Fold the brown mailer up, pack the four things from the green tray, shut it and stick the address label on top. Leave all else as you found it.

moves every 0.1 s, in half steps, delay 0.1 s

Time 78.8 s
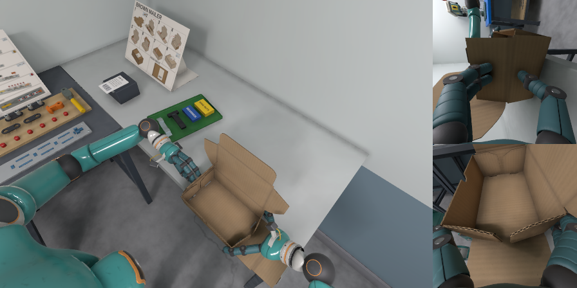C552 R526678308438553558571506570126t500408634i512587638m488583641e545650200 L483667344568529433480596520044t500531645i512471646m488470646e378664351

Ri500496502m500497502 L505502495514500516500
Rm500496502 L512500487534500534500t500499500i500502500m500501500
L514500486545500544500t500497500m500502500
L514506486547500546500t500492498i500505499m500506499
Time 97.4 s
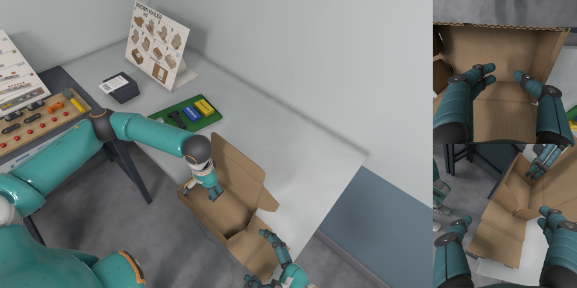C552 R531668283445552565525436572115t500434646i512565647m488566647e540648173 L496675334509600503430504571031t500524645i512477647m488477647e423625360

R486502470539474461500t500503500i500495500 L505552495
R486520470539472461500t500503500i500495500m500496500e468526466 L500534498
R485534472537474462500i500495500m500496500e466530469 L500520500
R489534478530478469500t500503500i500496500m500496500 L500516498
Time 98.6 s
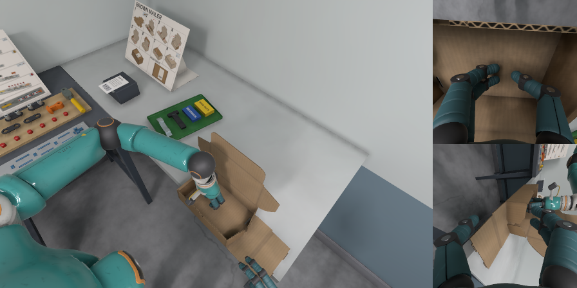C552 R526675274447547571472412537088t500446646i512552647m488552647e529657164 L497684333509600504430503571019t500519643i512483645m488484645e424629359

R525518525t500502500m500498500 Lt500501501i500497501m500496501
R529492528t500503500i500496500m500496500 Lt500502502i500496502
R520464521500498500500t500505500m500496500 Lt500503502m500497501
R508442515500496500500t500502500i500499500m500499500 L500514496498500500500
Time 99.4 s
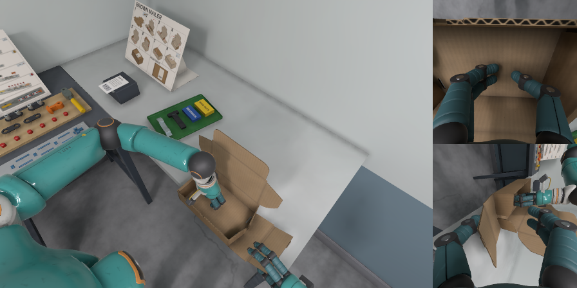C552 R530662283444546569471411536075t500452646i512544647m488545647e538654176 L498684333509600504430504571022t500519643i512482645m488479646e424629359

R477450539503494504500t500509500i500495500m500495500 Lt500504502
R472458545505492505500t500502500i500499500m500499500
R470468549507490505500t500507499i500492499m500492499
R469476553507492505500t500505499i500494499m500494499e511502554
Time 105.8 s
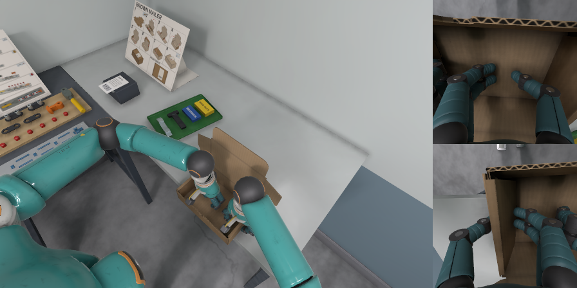C552 R521680311500600500427500568024t500480644i512521646m488521646e544628240 L497684333509600503427505568025t500519644i512477646m488478646e423629360

Rt500510498i500495499m500495499
R500504502t500510497i500494499m500494499
R502502500t500511496i500493498m500493498
R502502498t500512496i500492498m500492498
R504500497t500513496i500491498m500491498
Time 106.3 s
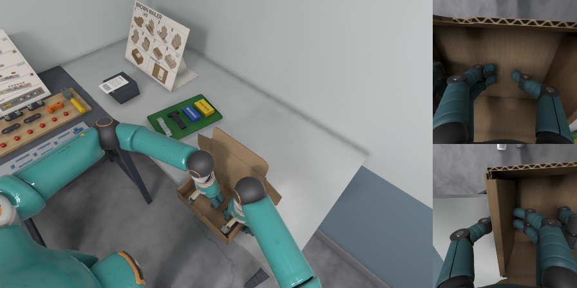C552 R521680310500600500426500568023t500481644i512521646m488521646e545627240 L497684333509600503427505568025t500519644i512477646m488478646e423629360

R506498497t500513495i500490497m500490497
R506498497t500514495i500489497m500489497
R507498495i500487496m500487496
R507496495t500514495i500486496m500486496
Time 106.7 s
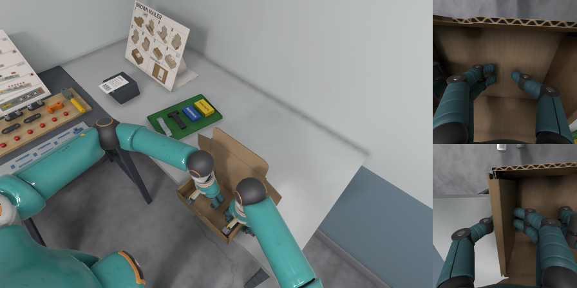C552 R522680310500600500426500568020t500484644i512521646m488521646e545627239 L497684333509600503427505568025t500519644i512476646m488478646e423629360

Rt500514494i500485495m500485495
Rt500515494i500484495m500484495
Rt500515493i500483494m500483494
R506498499t500517492i500482494m500482494
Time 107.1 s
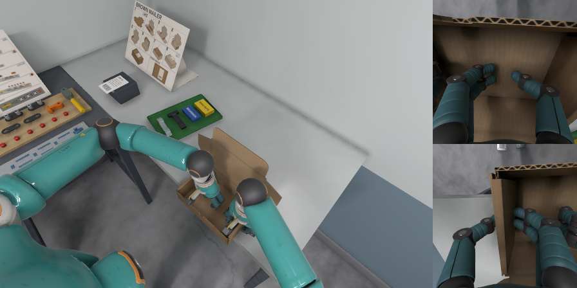C552 R522680309500600500426500568017t500486644i512520646m488520646e545627238 L497684333509600503427505568025t500519644i512476646m488478646e423629360

R504502499t500518492i500482494m500483494
R504506500t500518491m500484494
R502512502t500518491i500485494m500485494
R498516502t500518491i500487495m500487495
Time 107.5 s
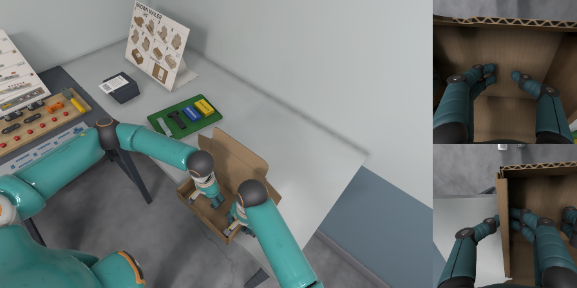C552 R523681309500600500426500568004t500491642i512512644m488512644e545628238 L497684333509600503427505568025t500519644i512477646m488478646e423629359

R498520502
R500522502t500519491i500486495m500486495
R500524502t500519490i500485494m500485494
Rt500520489i500484493
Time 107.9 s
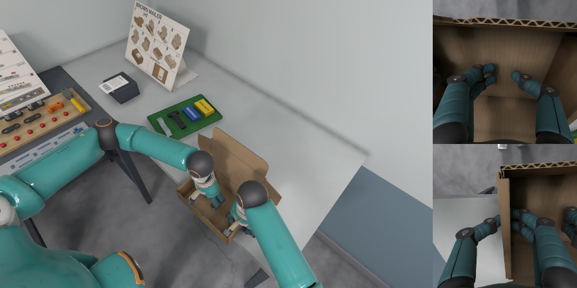C552 R523681309500600501426500568003t500491642i512511644m488511644e545628238 L497684333509599503427505568025t500519644i512477646m488478646e423629359

Rm500484493
Rt500521489i500483493m500483493
hold
Rt500522487i500482492m500482492
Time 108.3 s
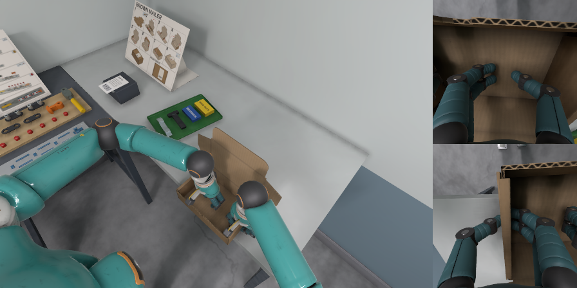C552 R523682309500600501426500568003t500491642i512511644m488511644e545628238 L497684333509600503427505568025t500519644i512477646m488478646e423629359

hold
Rt500523486i500481491m500481491
R498520504
R495514505t500522488i500482492m500482492
R495508505t500518491i500485494m500486494
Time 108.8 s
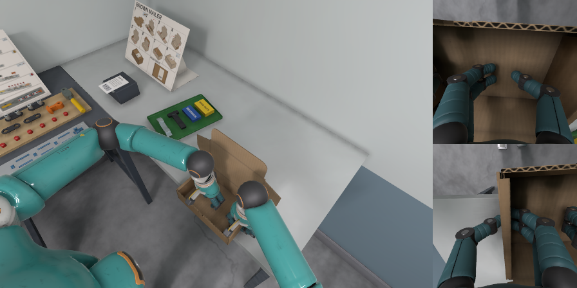C552 R523681309500600500427500568003t500491642i512511644m488511644e545628238 L497684333509600503427505568025t500519644i512477646m488478646e423629360

R495504507t500513495i500490497m500490497
R493500507t500507497i500495498m500495498
R493500507t500501499i500499500m500499500
R493500507t500501499i500501500m500501500
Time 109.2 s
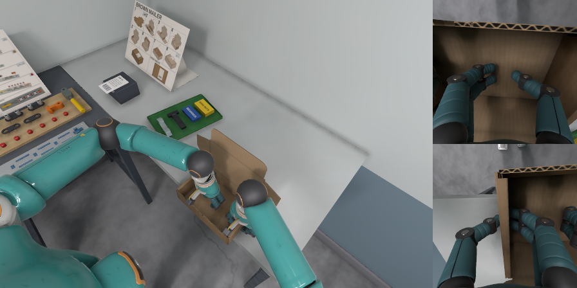C552 R523681309500600500427500568006t500489643i512511645m488511644e545628238 L497684333509600503427504568025t500520644i512477646m488478646e423629360

R493498507t500500499i500502500m500502500
Rt500503499i500501500m500501500
R495500505t500502499i500502500m500502500
Rt500496500i500507501m500507501
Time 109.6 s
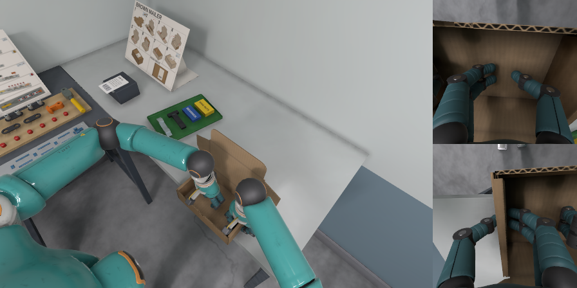C552 R522681310500600500427500568010t500485644i512512645m488513645e545628239 L497684333509600503427505568025t500519644i512477646m488478646e423629360

Rt500493500i500508501m500508501
Rt500492500i500508501m500508501
Rt500493501i500505501m500505501
R500502502t500497501i500503501m500503501
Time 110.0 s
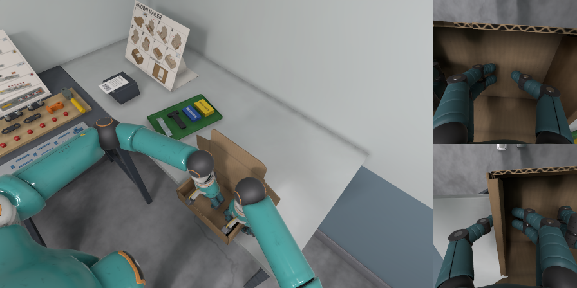C552 R522680310500600500426500568027t500477644i512521646m488521646e545628239 L497684333509600503427505568025t500519644i512477646m488478646e423629360

R500498502
R500482500
R502454498i500501500e506470501
R510434497e508458499
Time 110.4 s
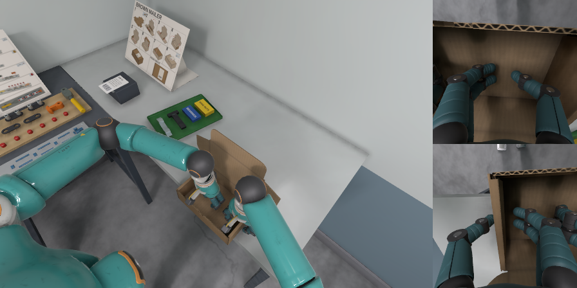C552 R522675310500600500426500568029t500476645i512522647m488522646e545624239 L497684333509600503427505568025t500519644i512477646m488478646e423629360

R521428497
R529442494
R533468490
R527490491
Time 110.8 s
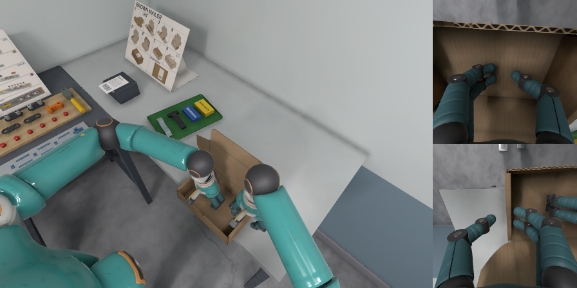C552 R527663308500600500427500568030t500476645i512523646m488522646e547617237 L497684333509600503427505568025t500519644i512477646m488478646e423629360

R513500496
hold
hold
hold
R502514500
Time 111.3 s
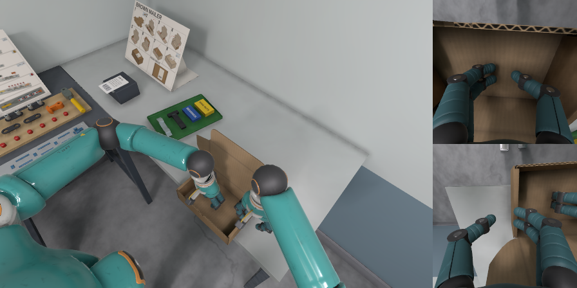C552 R529662308500600500427500568030t500476645i512523646m488522646e548617236 L497684333509600503427505568025t500519644i512477646m488478646e423629360

R502526500
R500528500
R500522502
R502526500m500502501
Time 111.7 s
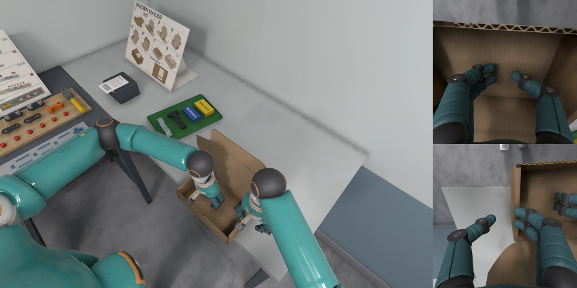C552 R529666308500600501426499568029t500476645i512522646m488521646e548619236 L497684333509600503427505568025t500519644i512477646m488478646e423629359

R504530500
R504530499i500503503m500505503
Ri500505503
Ri500506504m500507504
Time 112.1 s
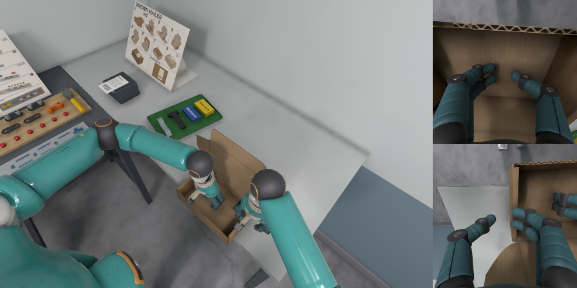C552 R528666308499600502426498567026t500476645i512519644m488518644e548620236 L497684333510599503427505568025t500519644i512476646m488478646e423629359

Ri500507504m500508504
Ri500507505m500509505
R506530497i500508505m500510505
Ri500509505m500511505
Ri500509505m500512505
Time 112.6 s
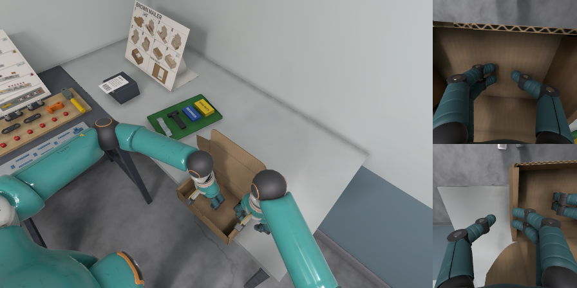C552 R529666308499600503426497567027t500476645i512520645m488520645e548620235 L497684333510599503427505568025t500519644i512476646m488478646e423629359

Ri500510504m500512504
Ri500510504m500512504
Rm500513504
Ri500510504
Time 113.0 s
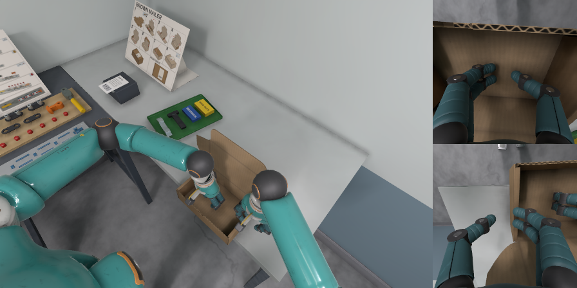C552 R529666308499600503426497567028t500476645i512522646m488521646e548620235 L497684333509599503427505568025t500519644i512477646m488478646e423629360

Rm500513504
Ri500510504m500514504
hold
Ri500510504m500514504
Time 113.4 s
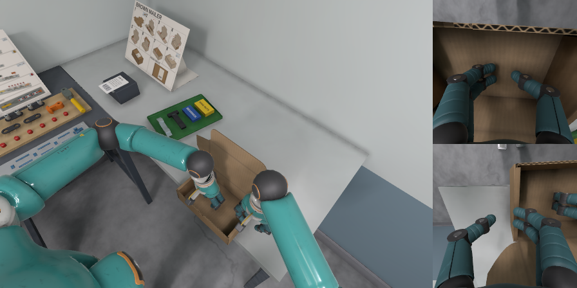C552 R529666308499600503426497567029t500476645i512522646m488521646e548620235 L497684333510599503427505568025t500519644i512477646m488478646e423629360

Ri500511504m500514504
R500522502m500515504 L494494499
R498500504 L492444503
R487488510 L495398509m500499500
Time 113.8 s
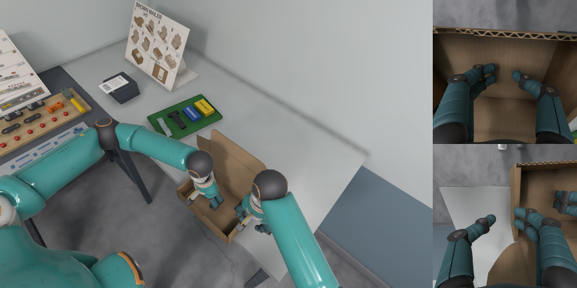C552 R529665308499600501427498568033t500476645i512526648m488526648e548619236 L496679333508600503427504568028t500522645i512478646m488478646e422627360

R471490519i500506501m500509501 L490390513t500502500i500499500
R470508516i500495498m500493498 L477420519500500500500t500504500i500497500m500496500
R483534510i500492497m500489497 L468460532t500504500i500496500m500496500
R496548503i500491497m500492497 L465486542t500506500i500494500m500494500
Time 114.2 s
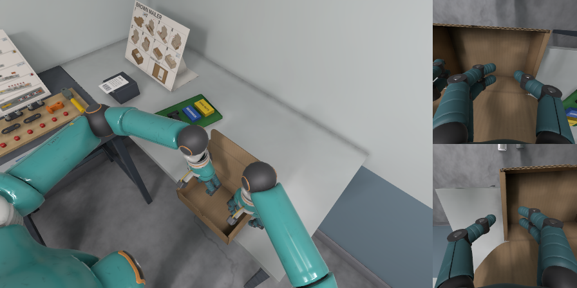C552 R524666311500600500426500568035t500476645i512527648m488529648e546620240 L491660338509599503427505568034t500526645i512476646m488475646e418617363

R500544502t500507499i500489497m500492497 L462492546500500502500
R500534500t500502500i500498499m500497499 L460492545t500506500i500494500m500494500
Rt500508498i500493498m500492498 L458494545t500504500m500496500
R500508498t500500501i500499501m500499501 L460494545t500505500i500495500m500495500
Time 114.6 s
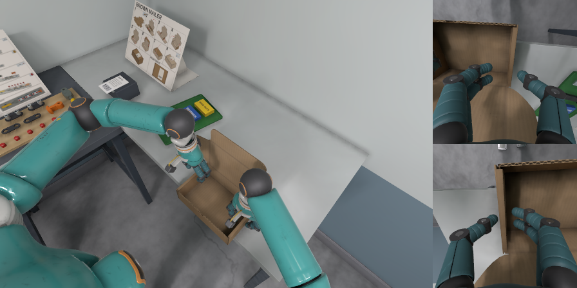C552 R524672311500600500426500568024t500480644i512520646m488522646e545623240 L482658348509600504427504568046t500532645i512469646m488469646e407615367

Rt500502501i500497501m500497501 L462494544500500502500
R502506498t500502501i500497501m500497501 L460494543t500505500i500495500m500495500
Rt500504500i500496500m500496500 L460492545m500496500e453484506
R500504498t500504500i500495500m500495500 L460492545t500506500i500494500m500494500
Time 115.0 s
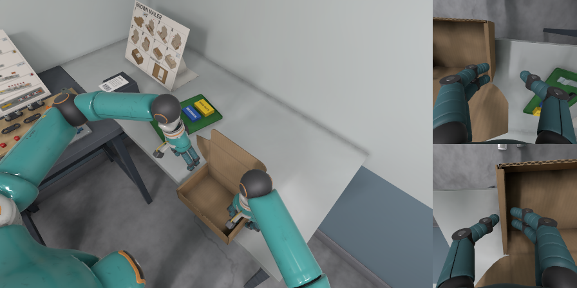C552 R524673311500600500427500568017t500483645i512516647m488518647e545623240 L473655358508600504427504568055t500537645i512465646m488465646e397613369

R500504498t500504500i500495500m500495500 L460492543t500504500
Rt500504500i500495500m500495500 L467496536t500503500i500496500m500496500
Rm500495500 L479496526502500502500t500502500
R502502500t500506498i500495498m500495498 L488500515
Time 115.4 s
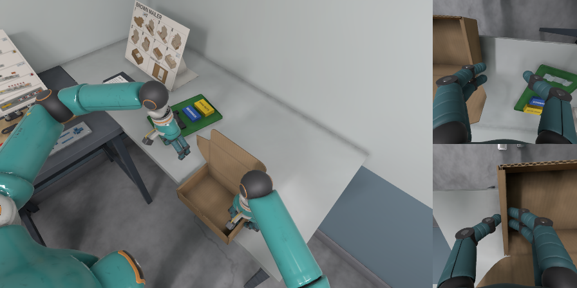C552 R524673311500600500427500568008t500487645i512512647m488512647e545623239 L466653366508600504427503568064t500541645i512460646m488460646e389611369

Rt500515493i500488494m500489495
Rt500520489i500483492m500486493
Rt500517491i500486493m500488494
Rt500517492i500485494m500487495
Rt500518491i500484493m500487494
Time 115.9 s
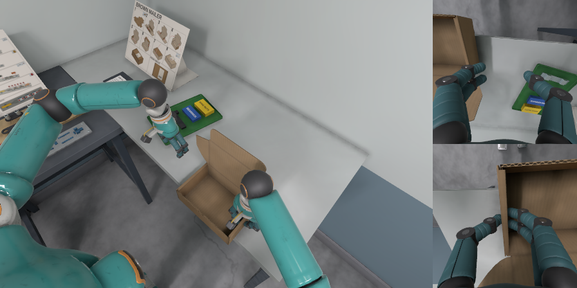C552 R524673311500600500427500568004t500489644i512510646m488510646e545623239 L465653367508600504427503568065t500542645i512460646m488460646e389611369

Rt500519490m500486494
B506502500
B518507499
Rt500518491m500487494 B532513498
B543517498
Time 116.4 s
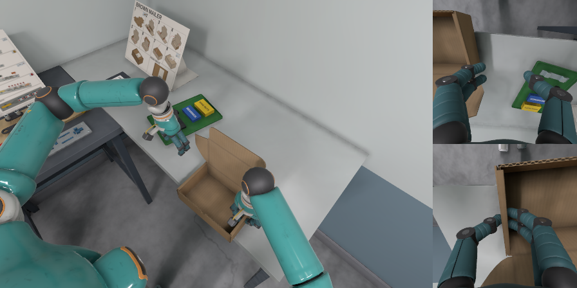C552 R527673317500600501427500568004t500489644i512510646m488511646e548623246 L469652372508600505427502568065t500542645i512460646m488460646e392611376

B551520498
B553521498
B551521498
Rt500517492i500486494m500487495 B547519498
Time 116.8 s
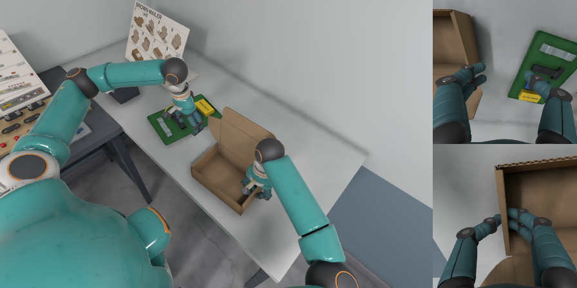C552 R538673340500600500427500568004t500489644i512510646m488511646e558623268 L479653396507600504427502569065t500542645i512460646m488460646e403611399

B537515498
R499500496 B526510499
B512504500
hold
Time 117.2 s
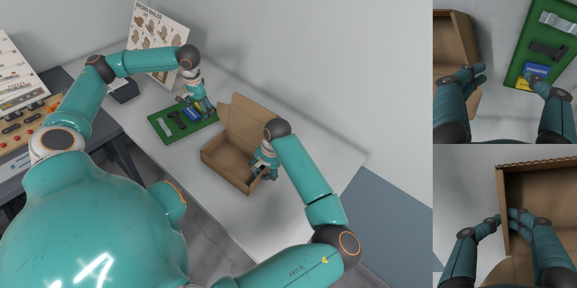C552 R543673352500600500427500569004t500489644i512510646m488511646e563623280 L485654409507600504428503569065t500542645i512460646m488460646e408611412

hold
Rt500516492i500487494m500488495
Rm500489495
Rt500515493
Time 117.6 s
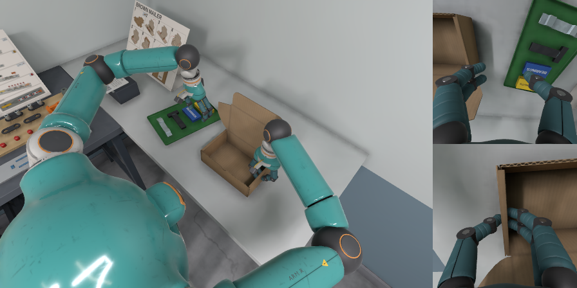C552 R543673351500600500427500569004t500489644i512510646m488511646e563623279 L485653407508600504428503569065t500542645i512460646m488460646e408611411

hold
hold
R518500498500502500500 L476508515498470500500t500499500i500501500m500501500
R539500497500504500500 L454516532498442502500t500493500i500505500m500505500
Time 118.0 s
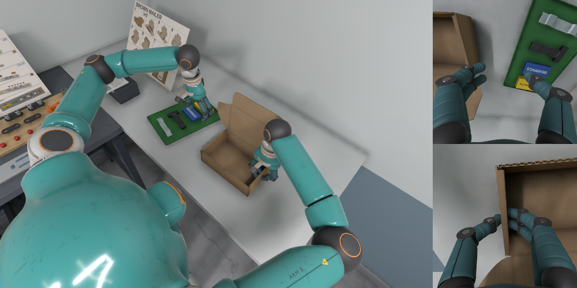C552 R544673351500600500428500569004t500489645i512510646m488511646e563623279 L483654409507600504422503562065t500542645i512460646m488460646e406611411

R545500496500506500500 L445518537498432502500t500497500i500503500m500503500
R545500496t500514493i500489495 L445518535498432502500t500496500i500503500m500503500
R541500497500504500500t500513494i500490496m500490496 L445518535496430501500t500487498i500511499m500511499
R532500498500504500500t500509496i500492497m500493497 L445520537496430501500t500495500i500505500m500505500
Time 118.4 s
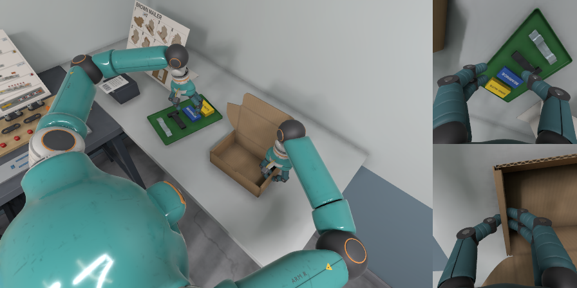C552 R554673350500600500430500571004t500489645i512510646m488511646e565623276 L470658417503600505401502514053t500535645i512465646m488465646e395611410

R518500498t500503499i500497499m500497499 L445520537498432502500t500496500i500505500m500505500
R508500497t500499500i500501500m500501500 L445518537498432502500t500495500i500504500m500504500
Rt500498500i500502500m500502500 L449516534498434502500t500485496i500511498m500511498
R502500498t500500499i500500499m500500499 L454516532498440502500t500500501i500500501m500501500
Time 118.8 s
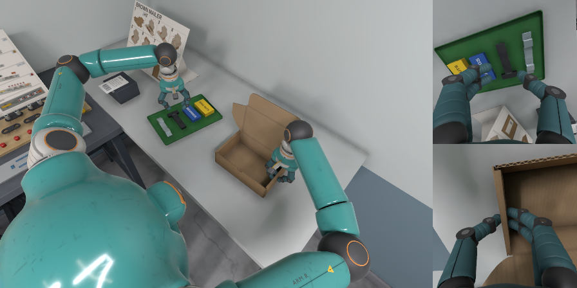C552 R557673350500600500431500572008t500487645i512511646m488513646e565622276 L458662425500600504407501463035t500525644i512473646m488473646e386610408

R502500498t500499500i500501500m500501500 L467512522498460502500t500491498i500508499m500508499
R502498498t500497500i500503500m500503500 L482506512498480502500t500506502i500498501m500498501
R502498498t500490500i500510500m500509500 L496502503500492500500
R502498498t500495500i500506500m500505500 L500500500
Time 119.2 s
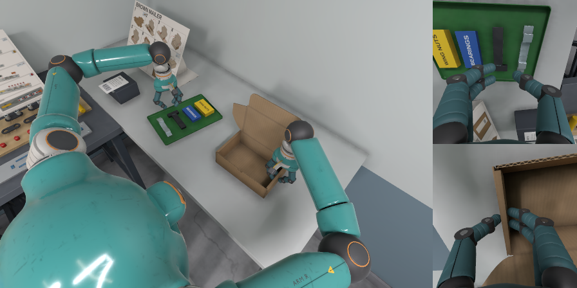C552 R557673349500600500431500572015t500483645i512515646m488516646e565622275 L453663428498600503417500445033t500525645i512475646m488475646e383609408

Rt500493500i500508500m500507500
Rm500504501
Rt500497501
R500500500
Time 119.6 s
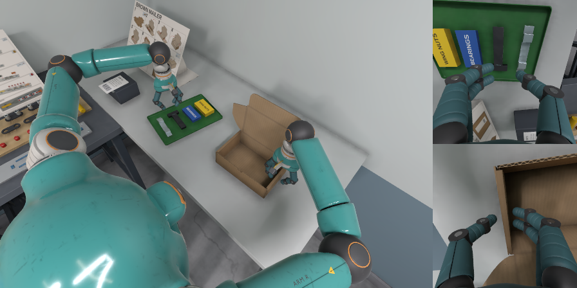C552 R557672349500600500431500572029t500477645i512522646m488522647e565622275 L453663428498600503417500445037t500528645i512473646m488474646e383609408

R500496500
R502484500
R504454499502502502500
R506426497505506507500t500497500i500503501m500503500
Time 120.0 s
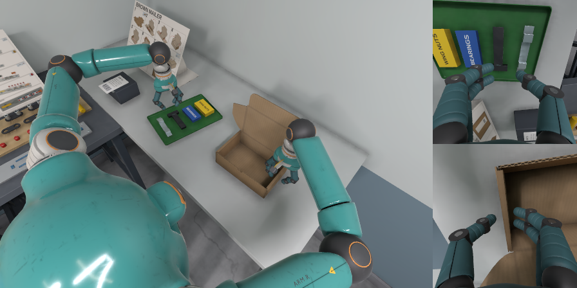C552 R558668349499600501431499572029t500476646i512523646m488523647e566620275 L453663428498600503417500445037t500528645i512473646m488474646e383609408

R517402492515516522500
R530388488527526540500t500497500i500504500m500503500
R538390485534532549500t500496500i500504500m500504500
R542402485538534553500e514496433
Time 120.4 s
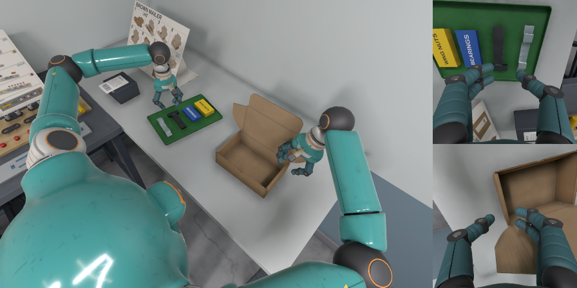C552 R563644347476595521449469580037t500473646i512526647m488526647e569615265 L453663428498600503417500445037t500528645i512473646m488474646e383609408

R542434485539536555500t500495500i500505500m500505500e511518427
R540462483539538557500t500497500i500503500m500503500e508542422
R540480483541538560500t500495500i500506500m500505500
R542482483541538558500t500497500i500503500m500503500
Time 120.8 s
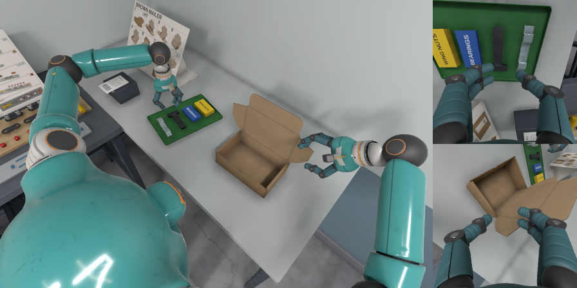C552 R571633345451566557494432573046t500468646i512531647m488531647e571623248 L453664428498600503417500445037t500528645i512473646m488474646e383610408

R538486485541538558500t500494500i500506500m500506500
R536492486539536555500t500497500i500503500m500503500
R530498488532530546500t500495500i500505500m500505500
R519500492524522533500
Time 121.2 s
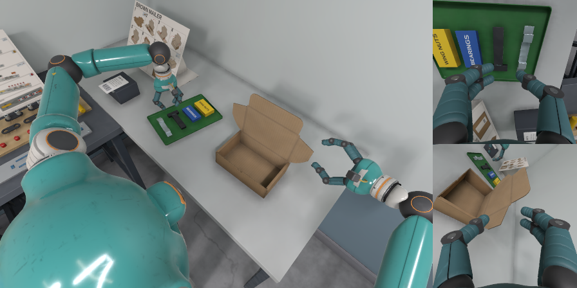C552 R579629342451525584540421547055t500463646i512536647m488535647e567638235 L453663428498600503417500445037t500528645i512473646m488474646e383609408

R510500497512512518500
hold
hold
R500502500500500500500
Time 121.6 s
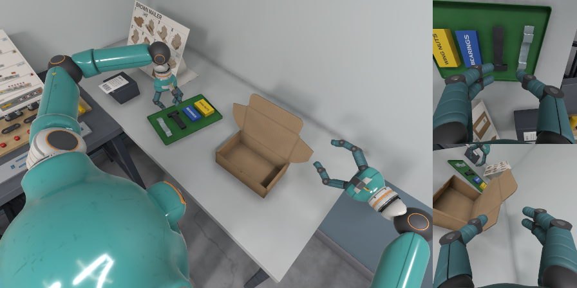C552 R581629342454516587549423540060t500461646i512538647m488538647e565642233 L453663428498600503417500445037t500528645i512473646m488474646e383609408

L502506500
L516538500e514512504
L530572500498500500500
L526574499
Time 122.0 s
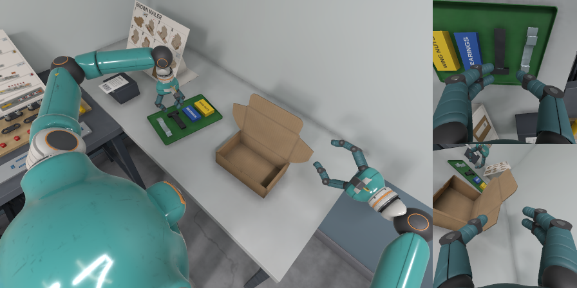C552 R581629342454516587549422540060t500461646i512538647m488538647e565642233 L457671428498600502417500445037t500528645i512473646m488474646e386613408

L514560500498500498500
L506546501
L502538500t500498500i500502500m500502500
L500524500t500496499i500503500
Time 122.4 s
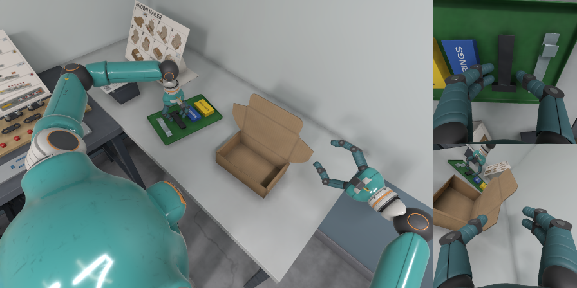C552 R581629342454516587549423540060t500461646i512538647m488538647e565642233 L459683428499600501417500445037t500527645i512474646m488474646e388618409

R500502500 L500514500t500498500i500502500
Lt500495499i500503499m500503499
Lt500489497i500508498m500508498
Lt500484495i500512497m500511497
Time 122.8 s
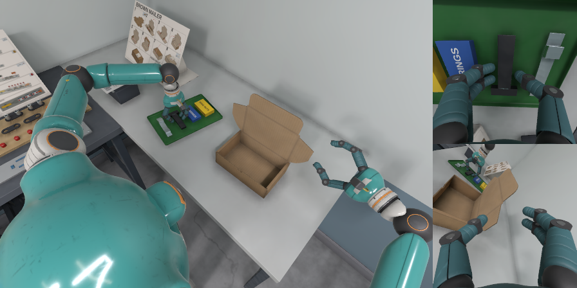C552 R581629342454516587549423540060t500461646i512538647m488538647e565642233 L459684428499600501417500445028t500523644i512478645m488478645e388619409

Lt500486496m500510498
Lt500489497i500509498m500509498
Lt500490497m500508498
Lt500489497i500509498m500509498
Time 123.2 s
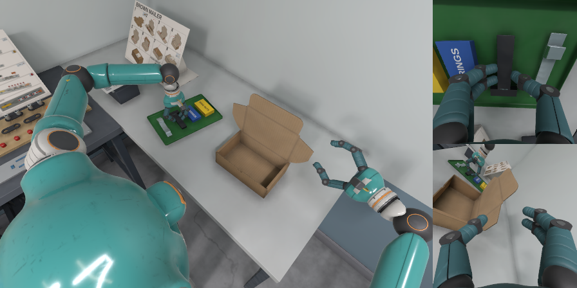C552 R581629342454516587549423540060t500461646i512538647m488538647e565642233 L459684428500600502417501445019t500517643i512481645m488481645e388619409

Li500510498
hold
Lt500488496m500510497
hold
L498506500500500502500
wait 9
L498478500
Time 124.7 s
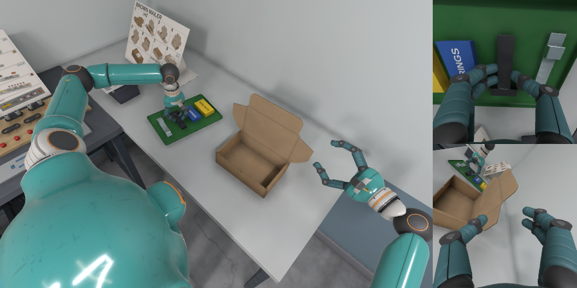C552 R581629342454516587549423540060t500461646i512538647m488538647e565642233 L459684428499600502417500445019t500517644i512481645m488481645e388619409

L500450496500502500500
L520440484500510500500
L540450469500522500500i500511497m500511497
L569462448500536500500
